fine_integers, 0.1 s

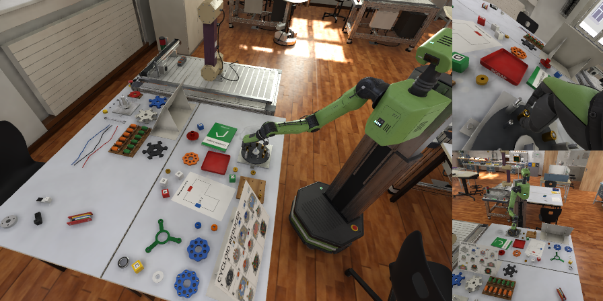R 567 -387 773, 1 1 -100, 76 -65 0, 9, tips 15 30 124, 16 62 125, 7 45 62, -10 43 56. Base. Camera 1090 397 1789, -29 -61 -74, -92 40 3
56705,-38683,77321,-28548,-13051,-160,861,1498,3012,12427,1618,6232,12531,666,4516,6241,-1010,4298,5574,0,0,0

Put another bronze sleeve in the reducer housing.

56691,-38601,78704,-28555,-13048,-156,891,1514,2990,12425,1518,6273,12531,666,4416,6941,-1010,4098,6174,1,-1,-1
